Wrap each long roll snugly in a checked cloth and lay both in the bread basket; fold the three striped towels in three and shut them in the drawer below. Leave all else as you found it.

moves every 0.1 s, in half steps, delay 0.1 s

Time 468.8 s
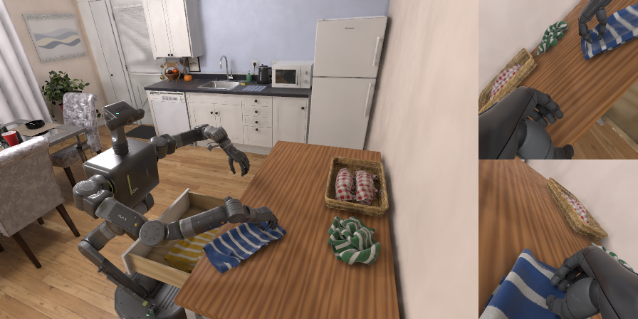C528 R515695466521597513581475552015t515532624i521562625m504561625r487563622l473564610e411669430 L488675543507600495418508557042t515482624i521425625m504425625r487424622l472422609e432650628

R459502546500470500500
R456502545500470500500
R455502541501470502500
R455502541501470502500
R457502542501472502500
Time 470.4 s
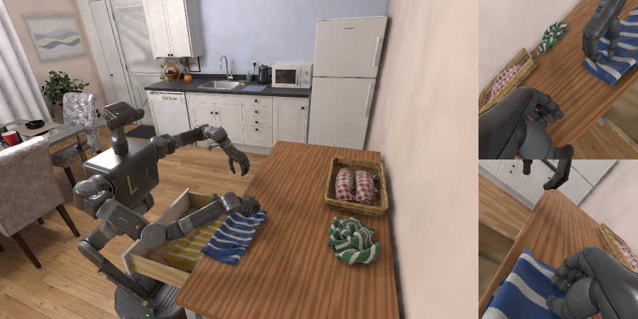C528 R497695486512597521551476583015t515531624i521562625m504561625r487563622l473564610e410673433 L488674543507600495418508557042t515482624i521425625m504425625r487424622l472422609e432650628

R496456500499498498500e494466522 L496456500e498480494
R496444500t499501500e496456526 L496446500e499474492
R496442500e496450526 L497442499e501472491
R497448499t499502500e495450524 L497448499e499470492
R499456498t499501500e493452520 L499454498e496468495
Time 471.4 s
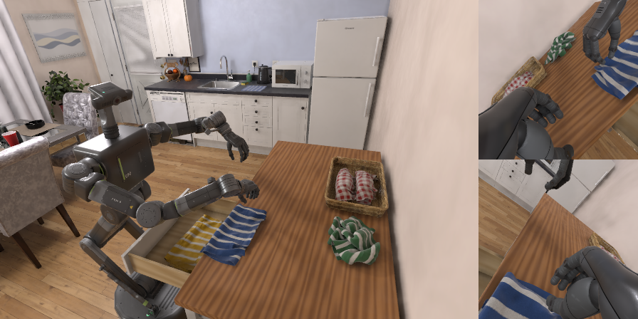C528 R497673487513597520550476583014t515532625i521562625m504561625r487563622l473564610e408651442 L487652543507600495418509557042t515482624i521425625m504425625r487424622l472422609e432635625

R497460499e496454517 L497460499e496468495
R497460499e496454517 L499458498e498468494
R497460499e499454518 L498460496e498470494
R497466499e497456519 L499466498e496472495
R497482499e498472516 L497482499e495486498
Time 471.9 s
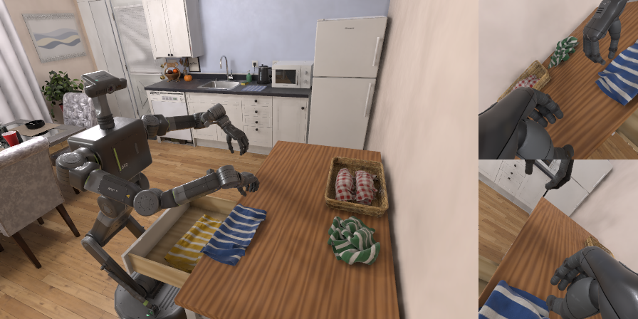C528 R497663486513597520550476583014t515532625i521562625m504561625r487563622l473564610e407640446 L488643543507600495418508557042t515482624i521425625m504425625r487424622l472422609e431628623

R497494499e500488511
R497500499501502502500
hold
hold
hold
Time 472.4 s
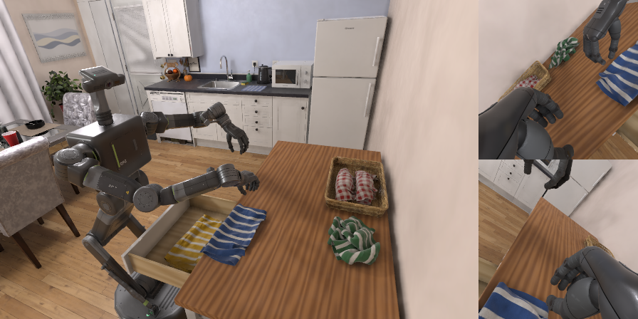C528 R497663487512597521551476583014t515532625i521562625m504561625r487563622l473564610e407639447 L488643543507600495418508557042t515482624i521425625m504425625r487424622l472422609e431627623

B499500500
B490500500
B476500500
B461499500
B450499501
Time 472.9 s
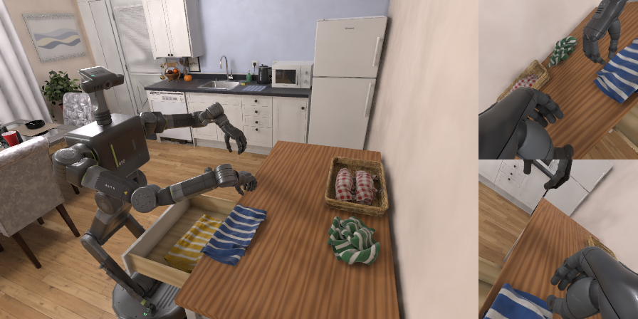C528 R490664489512597521551476583014t515532625i521562625m504561625r487563622l473564610e398639450 L480643546506600495418508557042t515482624i521425625m504425625r487424622l472422609e422627627

B445499501
R495498498 B446500501
B454500500
B466499500
B482499500
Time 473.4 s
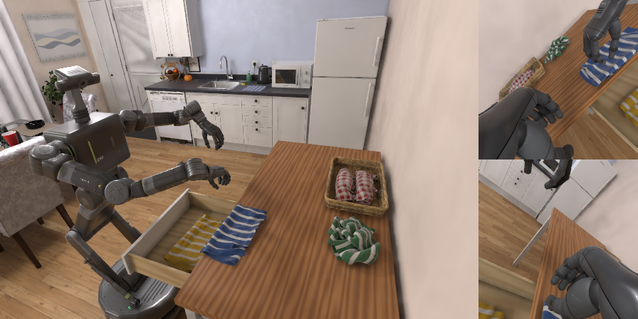C528 R463662500513597520551476583014t515532625i521562625m504561625r487563622l473564610e374638460 L453642557507600495418509557042t515482624i521425625m504425625r487424622l472422609e398627636

hold
hold
hold
hold
hold
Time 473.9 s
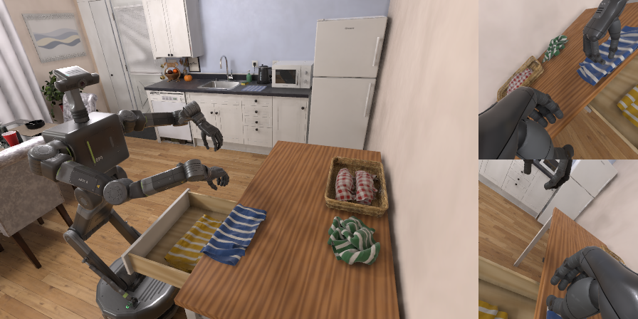C528 R464664499512597521551476583014t515532625i521562625m504561625r487563622l473564610e373638460 L455643556507600495418508557042t515482624i521425625m504425625r487424622l472422609e397627636

hold
hold
hold
hold
hold
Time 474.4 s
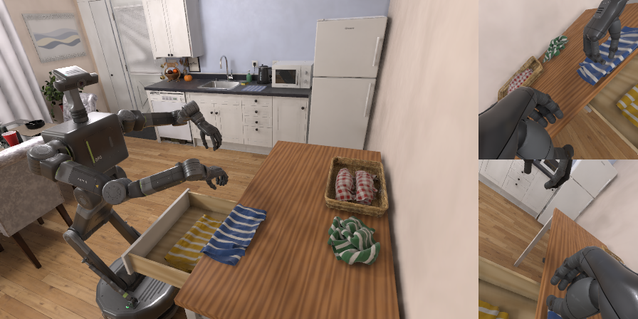C528 R463663499512597521551476583014t515532625i521562625m504561625r487563622l473564610e373638460 L454643556507600495418508557042t515482624i521425625m504425625r487424622l472422609e396627636

hold
R490498482498510501500t500495500i500505500m500506500r500505500l500505500e491510480 L502504490500498500500
R487498464499520503500t500489500i500511500m500512500r500510500l500509500e481518460 L513516479
R485502444497530503500t500487500i500512500m500513500r500510500l500511500e472528449 L520526465501496502500
R483504435498536505500t500491500r500508500l500509500e468532451 L526532459503496501500
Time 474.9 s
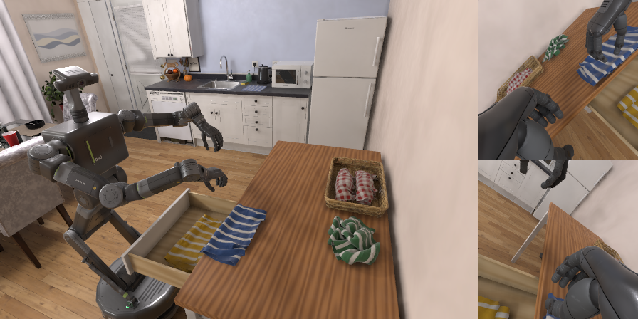C528 R462663494513598518561478576033t515523625i521571625m504572625r487571622l473573610e370642453 L456646553506600495417508556042t515482624i521425625m504425625r487424622l472422609e399629633

R481506434496540506500i500504500 L526536454503494501500
R481506434496540506500 L525536452500494500500
R481506436495540504500 L522536449500494500500
R482508438495540504500 L521536448500494500500
R483512440493542505500 L520536446500494500500
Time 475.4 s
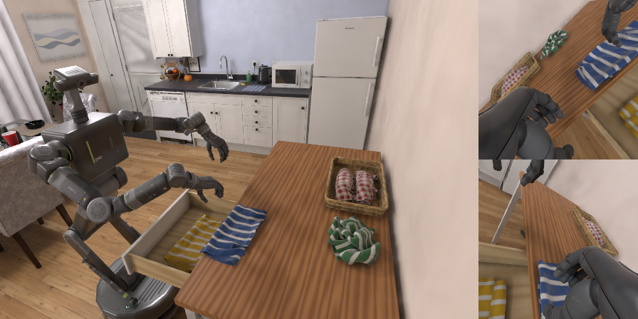C528 R458666477513599510584483552041t515519625i521575625m504575625r487575622l473578610e361649443 L463655541505600497415506552042t515482624i521425625m504425625r487424622l472422609e405636621

R483512440494542507500 L520536444503494501500
R484514442496540506500 L518536440503494501500
R486514443499540507500 L517538438501494502500
R485518445499540507500 L514540435501494502500
R485518445499542507500 L513540434501492502500
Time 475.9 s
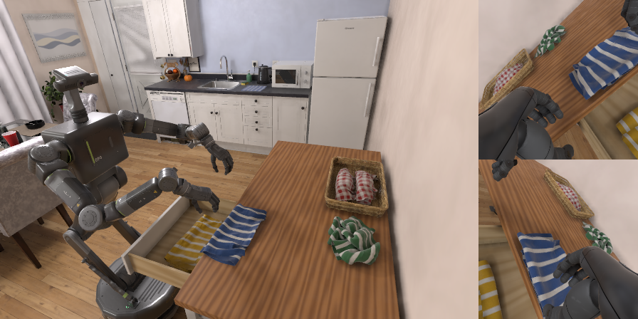C528 R455670462510599503598490519041t515519625i521575625m504575625r487575622l473578610e356653438 L468666526503600498412504547042t515482624i521425625m504425625r487424622l472422609e410641606

R486522447501540506500 L511538430500492500500
R487526449501540508500 L512538425500492500500
R488530451501540508500 L508540423501492502500
R486532452499540507500 L506540421501492502500
R487532455499538507500 L505538424501492502500
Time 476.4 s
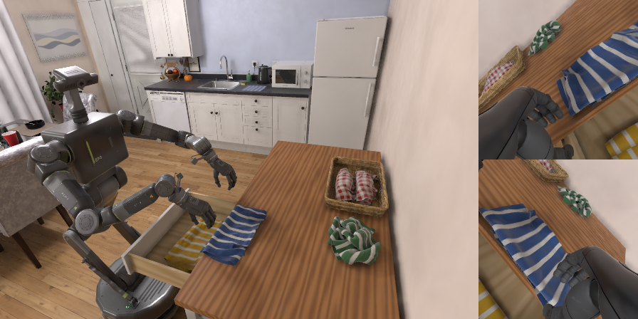C528 R452677450504600501599496484041t515519625i521575625m504575625r487575622l473578610e353656438 L471676508501600499409501541042t515482624i521425625m504425625r487424622l472422609e412645587

R489528463498534505500 L503532431501492502500
R493522473500526504500 L502526443
R493518479500520504500 L501520456502496499500
R495510489501512502500 L499510477e500494474
R497502497
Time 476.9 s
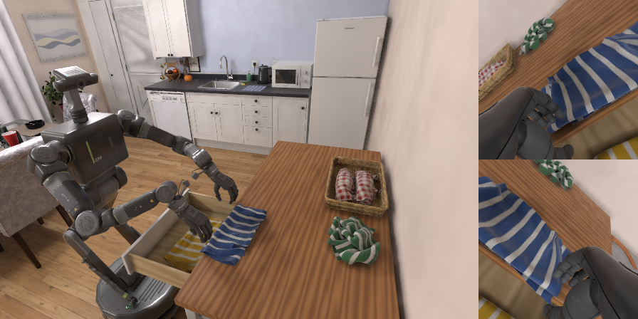C528 R450683443500600500593500463041t515519625i521575625m504575625r487575622l473578610e352657439 L472683494500600501407500537042t515482624i521425625m504425625r487424622l472422609e412646573

hold
hold
hold
hold
R502502499499500498500t500498500i500502500m500502500r500502500l500502500 L506502493
R506508498498500496500t500496500i500504500m500504500r500505500l500504500 L513508484
